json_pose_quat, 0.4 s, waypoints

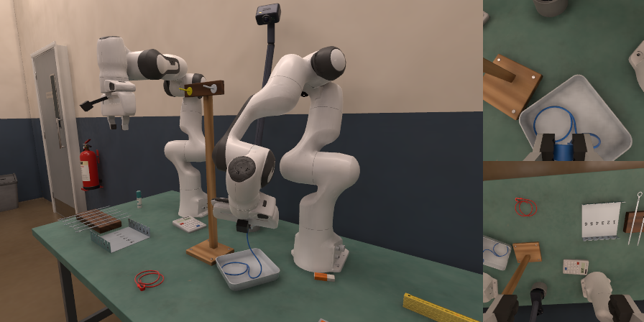R 483 -156 482, 0 0 -100, 0 -100 0, 80. L 263 224 165, -48 -40 -79, -52 85 -12, 15. Camera 861 780 515, -71 -68 -17, -69 72 -2
{"right": {"position": [0.483, -0.156, 0.482], "rotation": [0.000, 1.000, 0.000, 0.000], "gripper": 0.080}, "left": {"position": [0.263, 0.224, 0.165], "rotation": [0.296, 0.237, -0.915, 0.140], "gripper": 0.015}}

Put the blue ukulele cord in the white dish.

{"left": {"position": [0.263, 0.224, 0.073], "rotation": [0.273, 0.284, -0.908, 0.141], "gripper": 0.000}}
